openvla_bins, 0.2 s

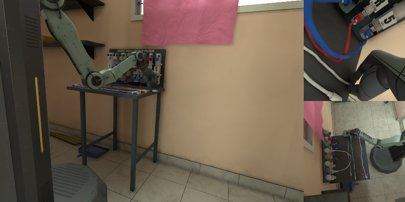R -2 -91 1203, 23 97 4, 48 -15 87, 0, tips 19 46 148, 22 66 149, 8 52 87, -14 49 77. Base. Camera 887, 5 -98 -20

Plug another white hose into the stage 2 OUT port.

134 129 125 109 134 93 0 128 123 130 128 132 130 128 128 126 128 128 127 128 128 128
